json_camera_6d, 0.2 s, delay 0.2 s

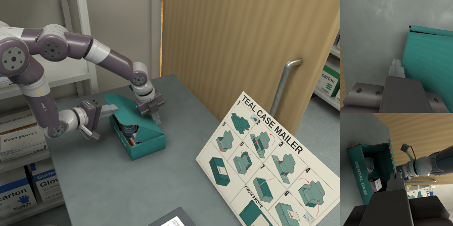R -195 -12 1057, 65 -20 73, 30 -81 -50, 2. L -50 29 1177, 25 71 66, -85 48 -20, 0. Base. Camera 846, 4 -76 -64
{"right": {"position": [-0.195, -0.012, 1.057], "rotation": [-0.692, -0.549, 0.468, 0.304, -0.810, -0.501], "gripper": 0.002}, "left": {"position": [-0.050, 0.029, 1.177], "rotation": [0.456, 0.514, -0.727, -0.855, 0.480, -0.196], "gripper": 0.000}, "base": [0.000, 0.000, 0.000]}

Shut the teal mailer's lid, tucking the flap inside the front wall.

{"right": {"position": [-0.195, -0.001, 1.067], "rotation": [-0.706, -0.494, 0.507, 0.076, -0.765, -0.640], "gripper": 0.002}, "left": {"position": [-0.052, 0.030, 1.176], "rotation": [0.456, 0.513, -0.727, -0.856, 0.477, -0.200], "gripper": 0.000}, "base": [0.000, 0.000, 0.000]}
